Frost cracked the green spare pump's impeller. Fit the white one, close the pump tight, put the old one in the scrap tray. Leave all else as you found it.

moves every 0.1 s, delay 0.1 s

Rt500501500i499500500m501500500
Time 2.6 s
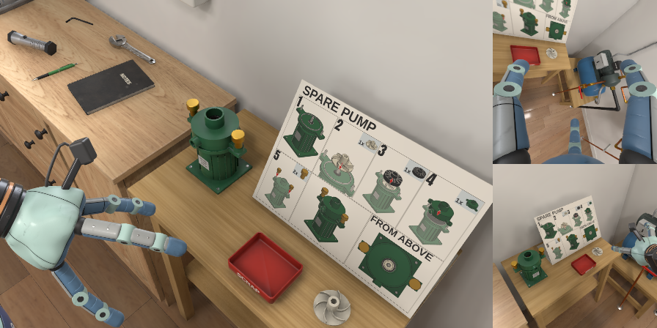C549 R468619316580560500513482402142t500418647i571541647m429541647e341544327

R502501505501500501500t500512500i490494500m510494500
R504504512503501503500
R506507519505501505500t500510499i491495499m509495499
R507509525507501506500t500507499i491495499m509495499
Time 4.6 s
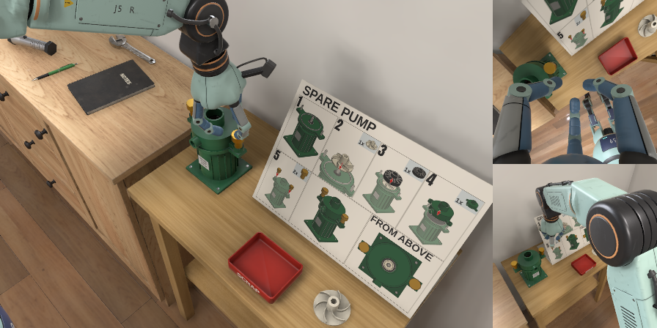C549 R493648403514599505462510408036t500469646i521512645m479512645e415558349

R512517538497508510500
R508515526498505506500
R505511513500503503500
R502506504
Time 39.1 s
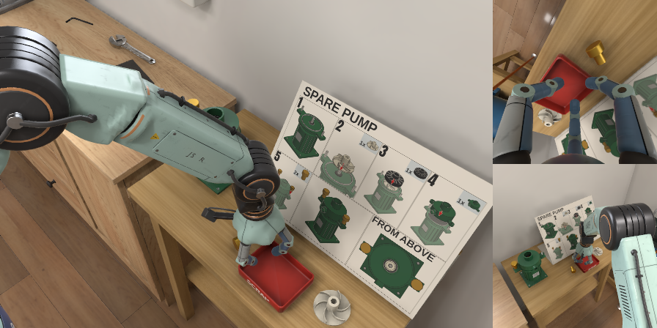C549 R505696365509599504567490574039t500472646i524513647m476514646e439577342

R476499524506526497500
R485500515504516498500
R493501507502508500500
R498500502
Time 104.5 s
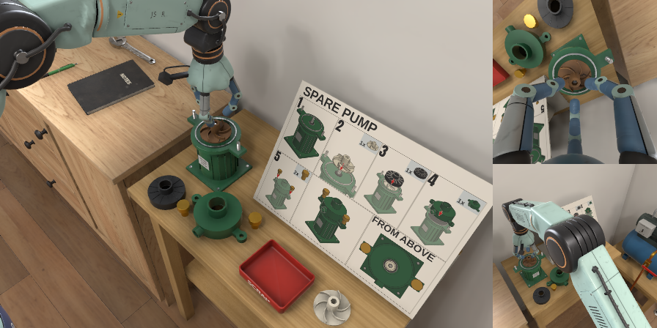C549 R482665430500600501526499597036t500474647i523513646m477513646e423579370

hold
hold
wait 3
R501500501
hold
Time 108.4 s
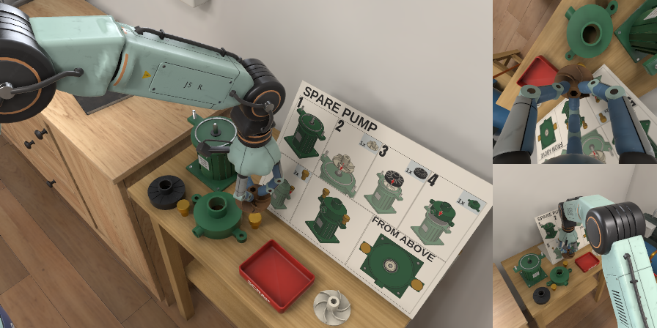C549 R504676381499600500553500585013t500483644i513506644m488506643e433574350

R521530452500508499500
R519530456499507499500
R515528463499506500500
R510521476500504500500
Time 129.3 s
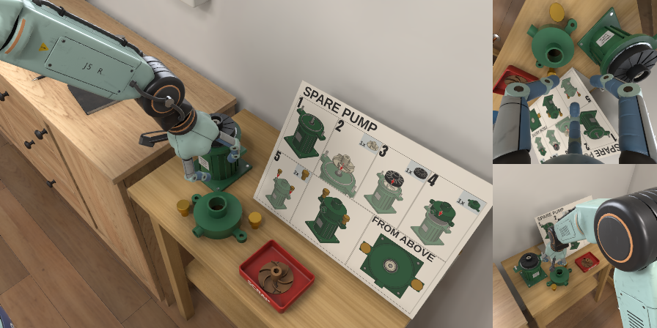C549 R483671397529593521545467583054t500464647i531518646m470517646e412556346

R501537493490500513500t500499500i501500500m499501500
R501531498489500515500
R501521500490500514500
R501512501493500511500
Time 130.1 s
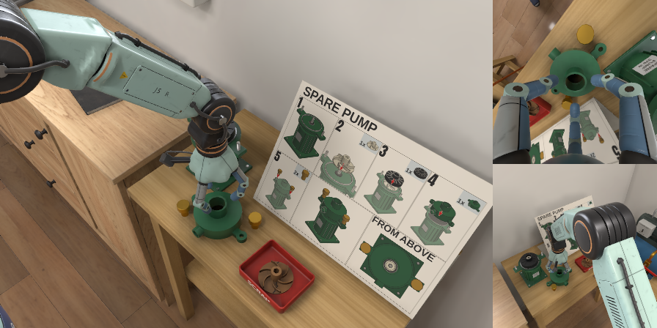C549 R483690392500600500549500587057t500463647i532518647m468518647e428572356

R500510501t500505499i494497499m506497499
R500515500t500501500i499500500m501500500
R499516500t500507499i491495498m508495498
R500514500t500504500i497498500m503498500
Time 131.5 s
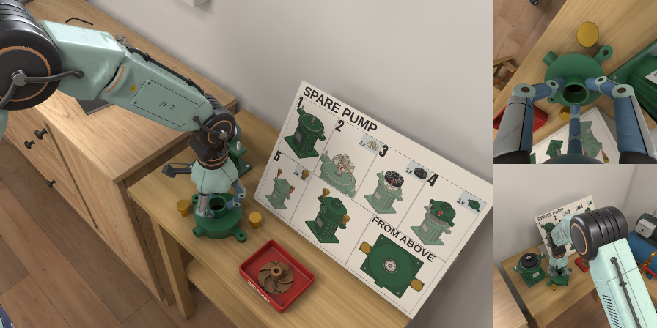C549 R483698393500600500549500587036t500474646i522513646m478513646e431577358

R500474500
R500461500
R501449500
R501442501
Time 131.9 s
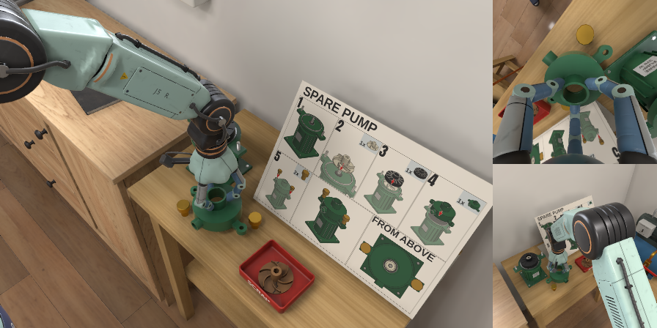C549 R483688393500600500549500587036t500474646i522513646m478513646e427571355

R500442502
R500444506t500522490i473484484m527484484
R500452517
R500463530
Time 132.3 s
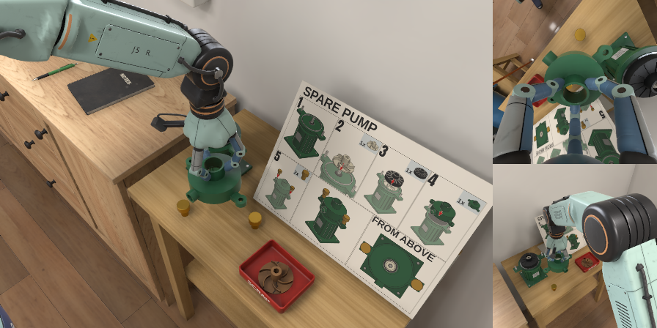C549 R483664394500600500549500587036t500474646i522513646m478513646e419562350

R499479544
R499490554
R498499556
R498503553
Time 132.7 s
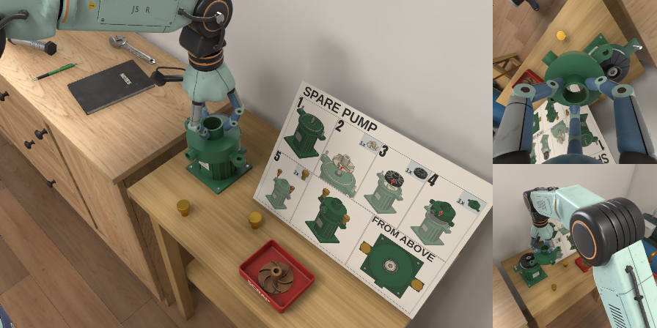C549 R483653411500600500549500587036t500474646i522513646m478513646e419566358

R499509541
R499514528
R499514514
R500510504
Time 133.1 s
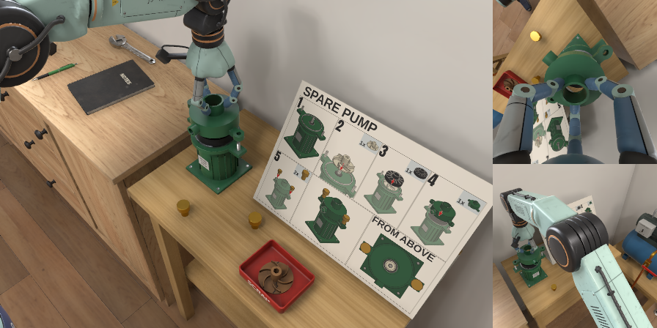C549 R482657430500600500549501587036t500474646i522513646m478513646e423578369

R500505500
hold
hold
hold
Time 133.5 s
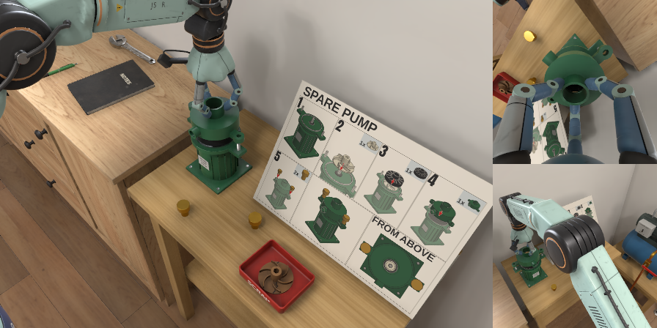C549 R482660431500600500549500587036t500474646i522513646m478513646e423579370

hold
hold
hold
R500499499
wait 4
R499500500500501500500
R499502500
R500504500
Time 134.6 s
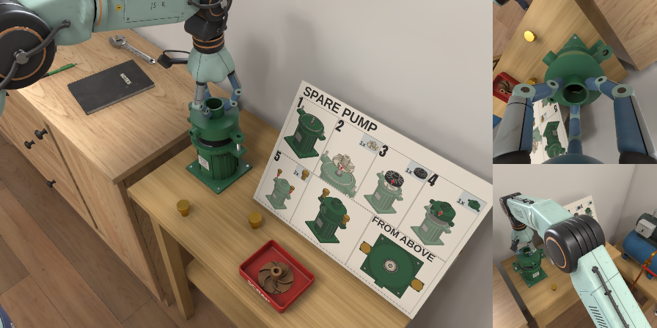C549 R482660431500600500550500587036t500474646i522513646m478513646e423579370

R500507500
R500510500
R500512500
R500511499
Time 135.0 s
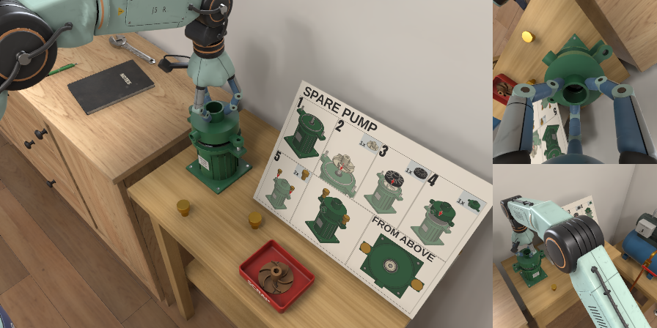C549 R482663431500600500550500587036t500474646i522513646m478513646e424580370

R500507499
R500504500
hold
hold
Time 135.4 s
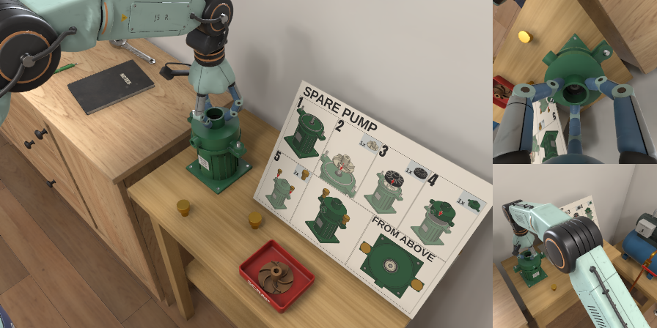C549 R482667430500600500550500587036t500474646i522513646m478513646e424581371

Rt500517493i479488489m521487489
Rt500506498i492496497m507495497
Rt500499500i501500500m499500500
Rt500497500i503501500m498502500
Rt500496500i504502500m496502500
Rt500493500i507504500m494504500
hold
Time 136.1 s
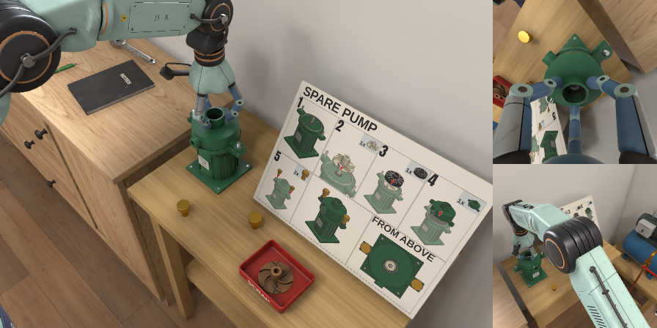C549 R482667431500600500550500587044t500469646i526515646m474515646e424581371

Rt500497500i503502500
R500499500
R500496500
R499491499
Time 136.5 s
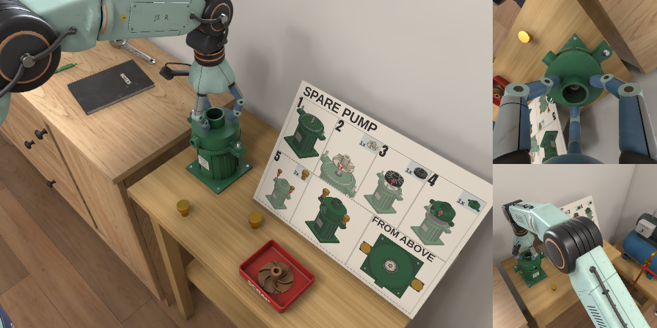C549 R482667431500600500550500587054t500465646i530517646m470518646e424581371

R498483496503500497500
R495478491506499493500
R488479479509497491500t500505499i494497499m506496499
R481484467510496489500t500502500i498499500m501499500
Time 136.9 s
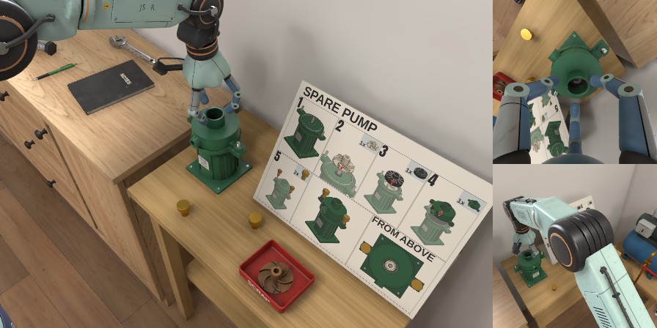C549 R481660428507600506549491587054t500465646i530517646m470518646e420574367

R476493457509496489500t500507499i491495498m509495498
R474502454507495490500t500499501i501501501m499501501
R475515456504495492500t500504499i495497499m505497499
R478526460502495495500t500499501i501501501m499501501
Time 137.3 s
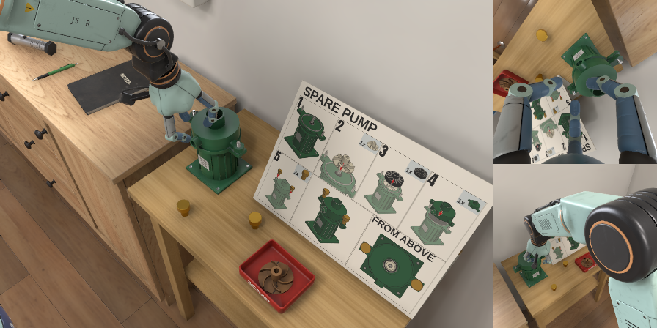C549 R471658410522596520540473588044t500469646i525515646m474515646e406554349

R483537469498495499500i502501501m498501501
R488545477495495502500i501501501m499501501
R492550486493495505500t500501500i501500500m499500500
R496551493491496508500i499499500m501499500
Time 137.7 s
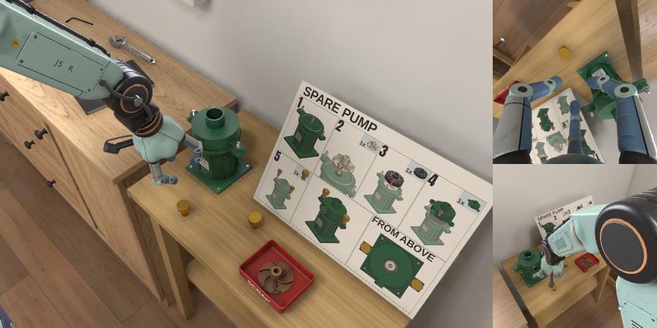C549 R464675398521596518533475591044t500469647i526515646m474515646e405552346

R499546497490497510500t500501500i501500500m500499500
R501538500490498511500i500500501
R501525501491499510500
R501514501493500508500m500501500
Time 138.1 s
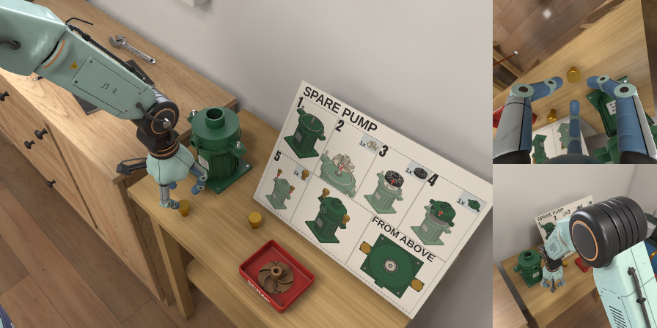C549 R464694397506600505531493595043t500470647i526515647m474514646e417563356

R500506500496500505500i500500499
R500502500
hold
hold
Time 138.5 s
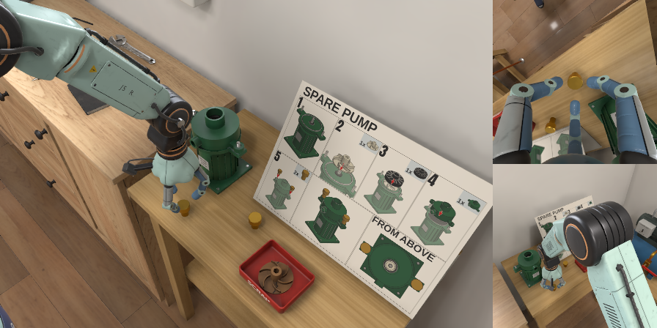C549 R464696397500600500531500595043t500470647i526515646m474515646e421568359

R500504500t500501500m500499500
R500508500t500505499i495497499m505497499
R500512500t500502500i498499500m502499500
R500514500t500506498i493496498m508496498
R500512500t500504501i498499501m503498501
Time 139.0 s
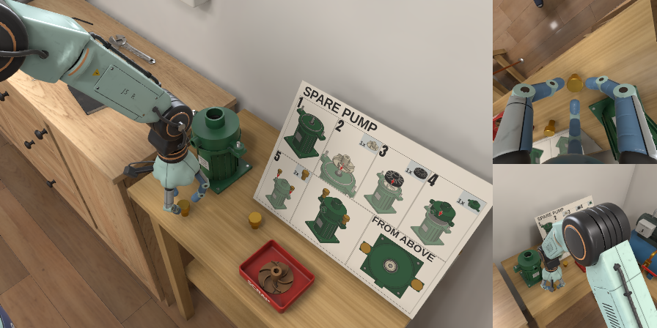C549 R464699397500600500531500595037t500473646i523513646m477514646e422570360

R500508500t500504501i498499501
Rt500503501i498499501m502498501
R500501500t500504500i496498500m504498500
Rt500504500i496498500m504498500
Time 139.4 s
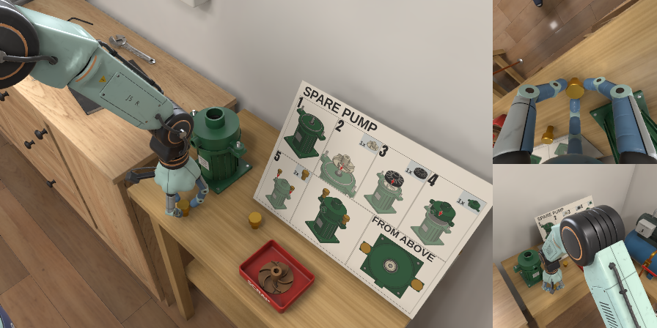C549 R464703397500600500531500595030t500478647i521512646m480511647e424572361

Rt500504499i497498499m504498499
Rt500510495i489493494m512492493
Rt500516492i481489489m520488488
R500499500i482490490
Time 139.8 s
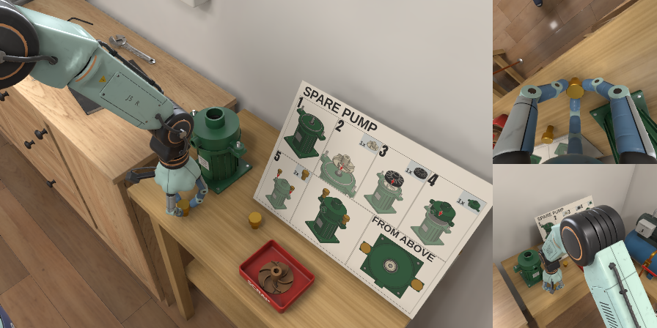C549 R464703397500600500531500595025t500480647i518511646m482511647e424572361

R500494500500499500500t500517491i480488488m521487487
R500487500500496500500t500518491i479488488m522487487
R500474500500485500500i479487487m522486486
R500460501500473500500
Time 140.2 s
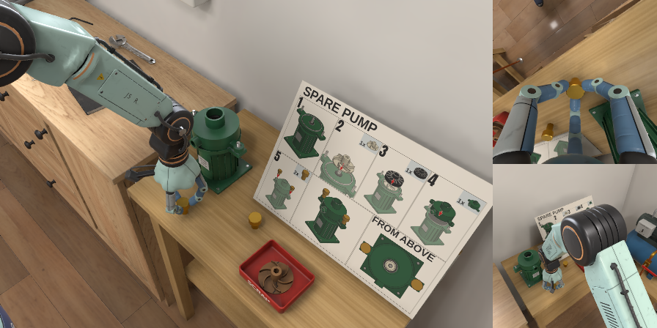C549 R464700397500600500529500596023t500481646i518510646m483510646e423571361

R500451502500461500500t500520490i476486485m524485484
R501447506500452500500m525485484
R502449515500448501500
R504453525500446501500
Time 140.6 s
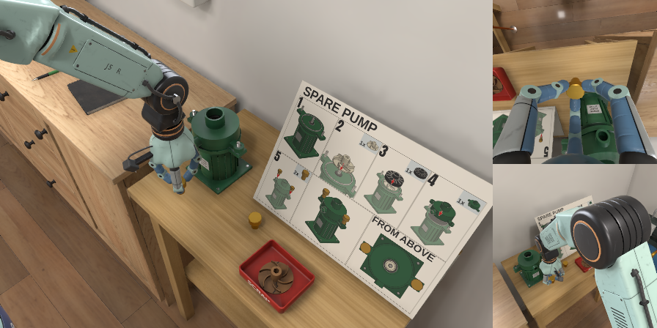C549 R464680398501600500475500597023t500481646i517511646m483510646e415561354

R505459535500446501500
R505465542500446500500
R506476548500446500500
R506486553501446501500
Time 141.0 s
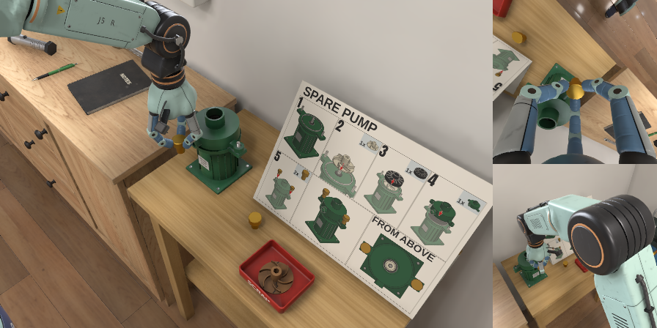C549 R465662412500600500413500548023t500481646i517511646m483510646e412560356

R506496555501446501500
R506502554501448500500
R505509544501455500500
R504515531501466500500
